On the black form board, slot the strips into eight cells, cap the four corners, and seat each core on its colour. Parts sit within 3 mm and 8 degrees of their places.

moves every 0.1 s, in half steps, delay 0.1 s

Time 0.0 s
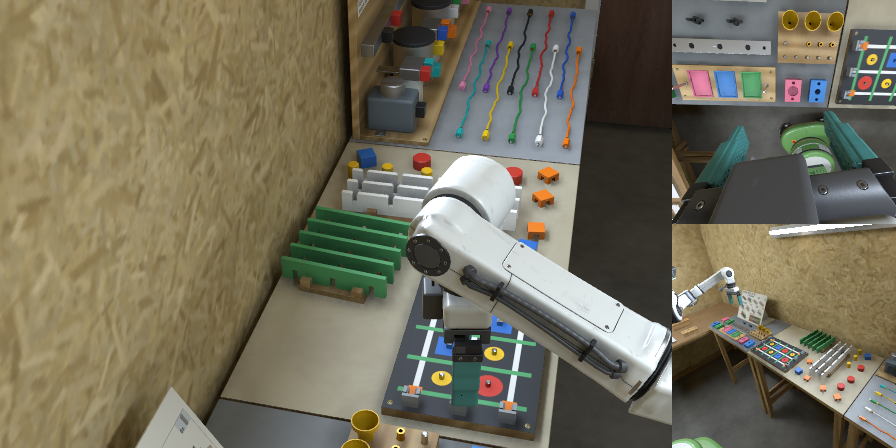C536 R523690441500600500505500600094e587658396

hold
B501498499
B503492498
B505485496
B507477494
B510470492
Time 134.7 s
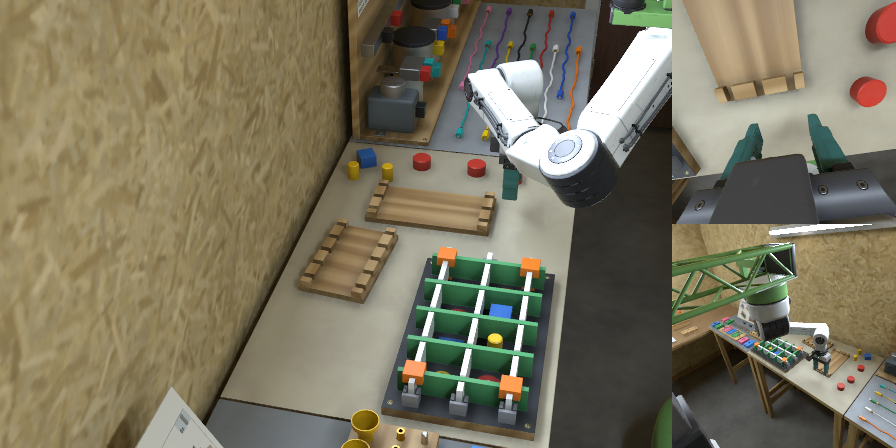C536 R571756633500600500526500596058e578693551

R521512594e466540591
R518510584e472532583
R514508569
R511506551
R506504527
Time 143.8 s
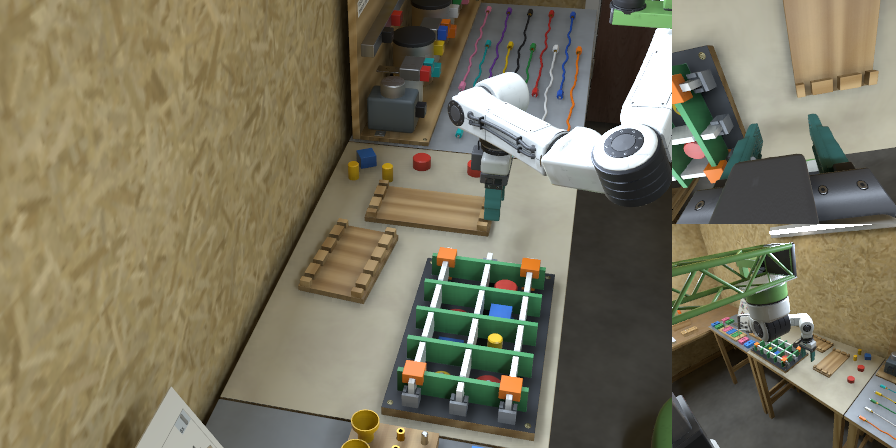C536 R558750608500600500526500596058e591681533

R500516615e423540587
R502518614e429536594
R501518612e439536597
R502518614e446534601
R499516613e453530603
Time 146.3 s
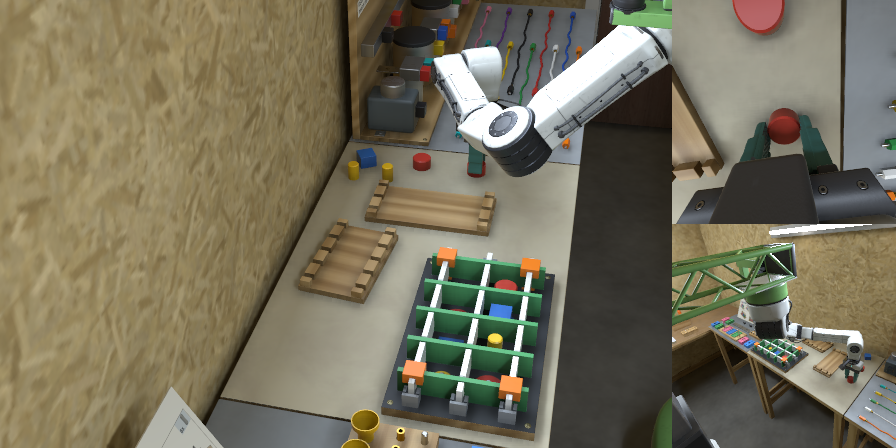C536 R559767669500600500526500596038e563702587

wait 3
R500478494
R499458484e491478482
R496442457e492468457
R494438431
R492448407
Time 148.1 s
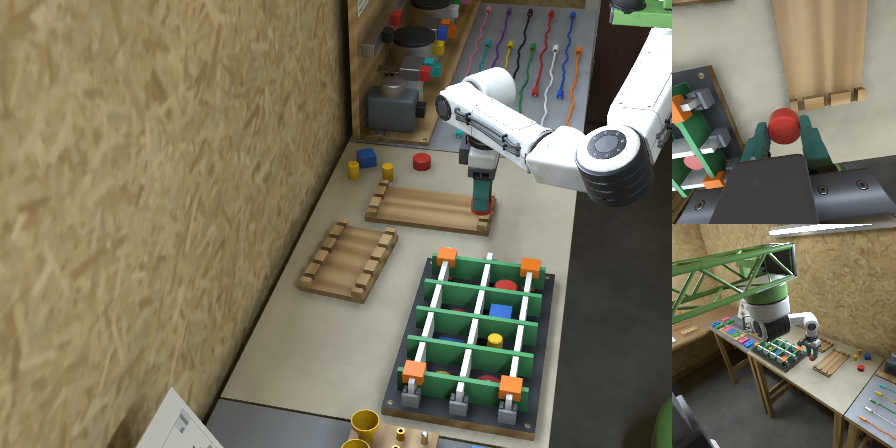C536 R553749607500600500526500596038e591682533

R489494384
R488496387
R488496387
R490496386e557470475
R490496386e552470479
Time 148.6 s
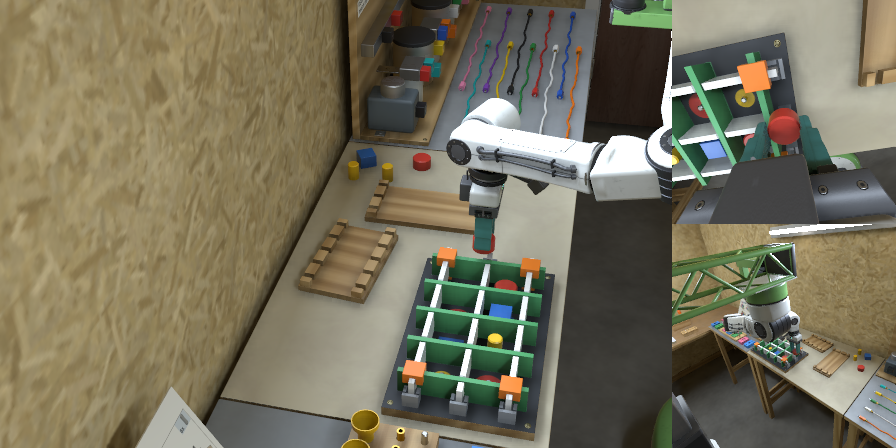C536 R550748576500600500526500596038e610674522

R490498386e546478485
R489498384e540484488
R489498384e533486490
R488496387e523488493
R490496386e515490496
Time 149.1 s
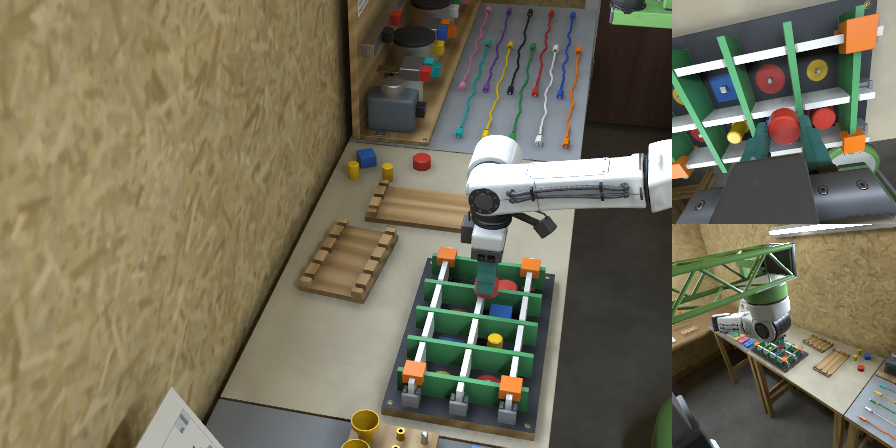C536 R547748545500600500526500596038e622668517

R490498386e508494498
R490500388e502498499
R489502397e496500501
R491508419
R494512443
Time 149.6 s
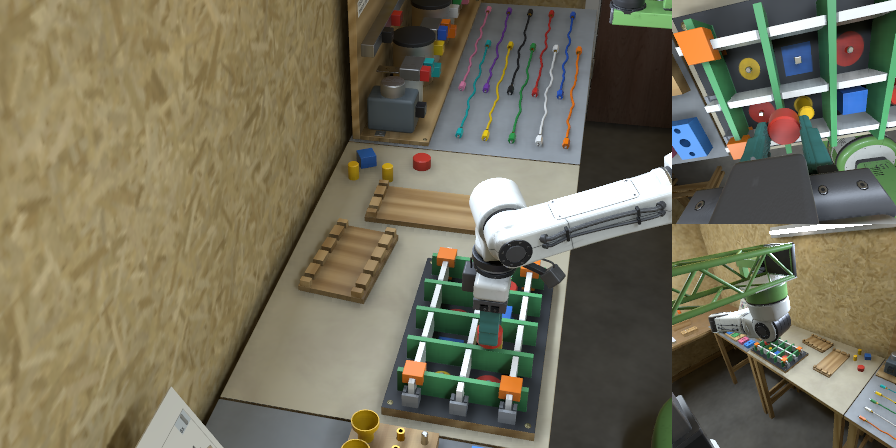C536 R544747515500600501526499596038e624667517

R498508471
hold
hold
hold
hold
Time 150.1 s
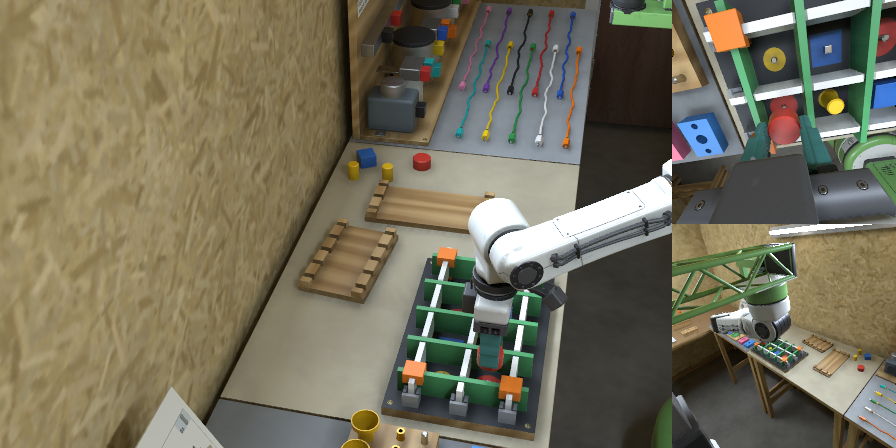C536 R544749508500600500526500596038e623668517

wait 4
R501506502
R501516502
R500528500
R500536500
R500538500
R500532500
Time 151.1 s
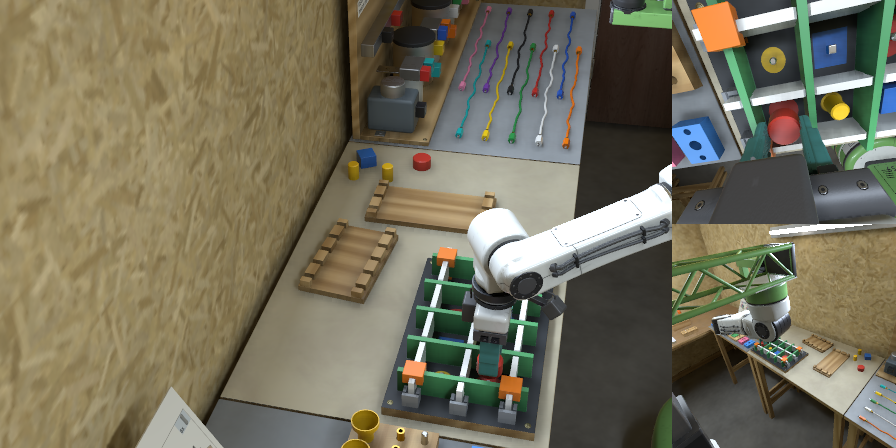C536 R544755508500600500526500596038e622671518

R501524502
R500518500
R500516500e494502502
R501514502
R500506500
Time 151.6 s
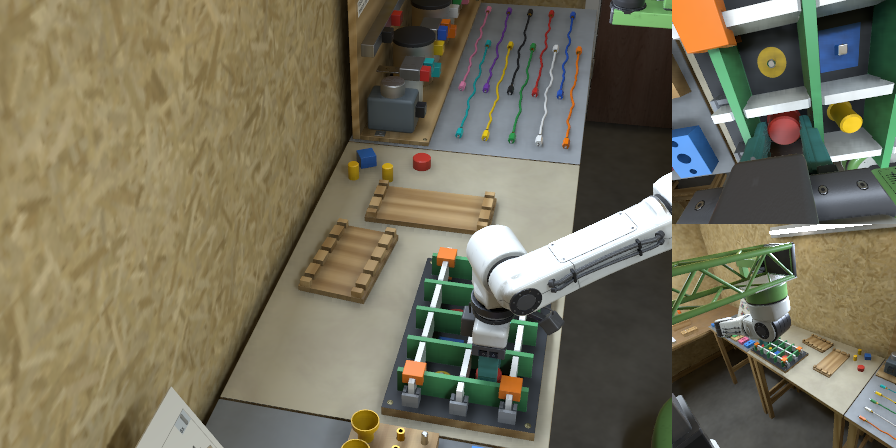C536 R544761508500600500526500596038e621675519

R500502500
hold
hold
R500500500500500500510
R500498500500500500504
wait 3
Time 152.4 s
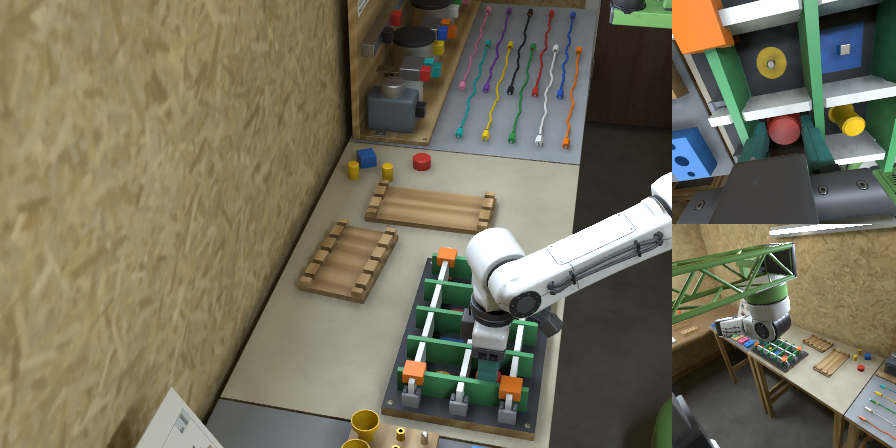C536 R544762508500600500526500596046e620675520

hold
hold
hold
R501486502
R501472502
R500458500
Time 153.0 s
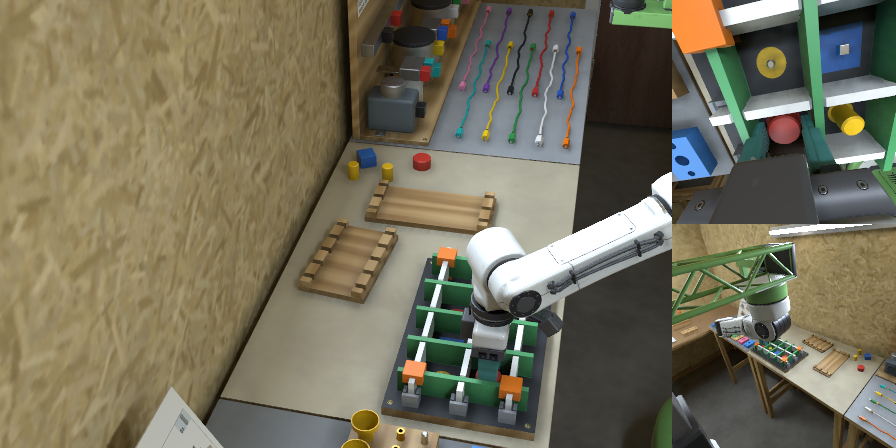C536 R544761508500600500526500596042e621674519

R501454502
R497456518
R494462535
R487470556e493480496
R486478573e485484498
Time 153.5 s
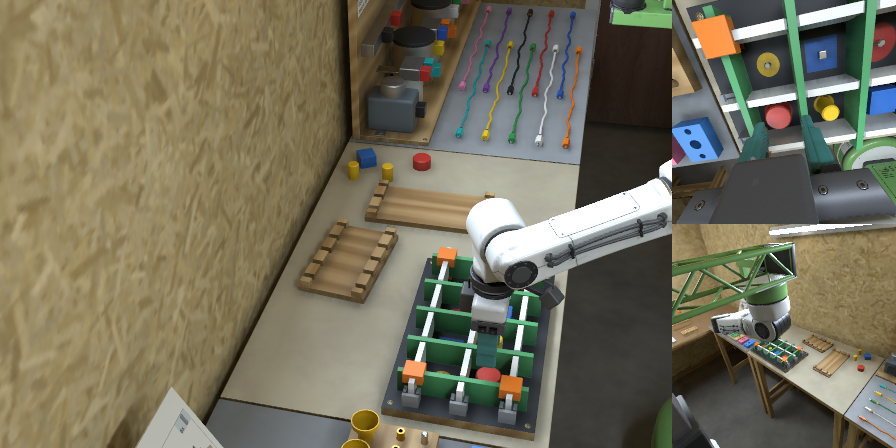C536 R543750512500600500526500596042e622669518

R482484589e478494502
R479490600e468496505
R478496609
R478498611
R479500612
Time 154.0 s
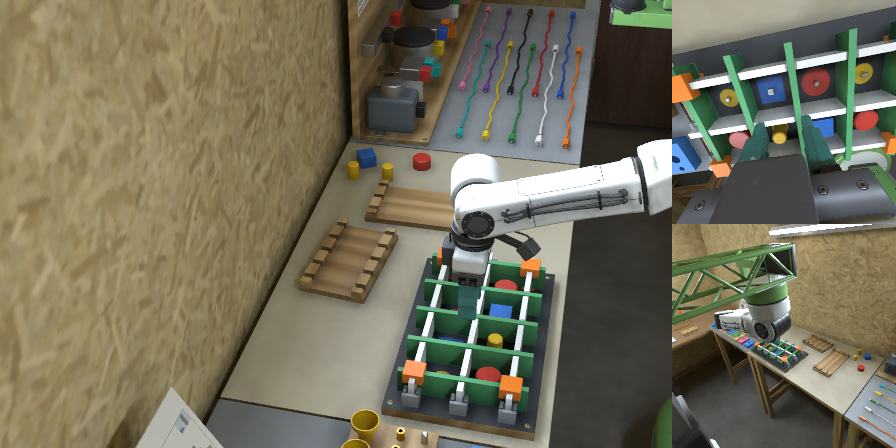C536 R538746536500600500526500596042e616667518

R477502613e443508519
R477506613
R476506611
R476508611
R477508613e428516540
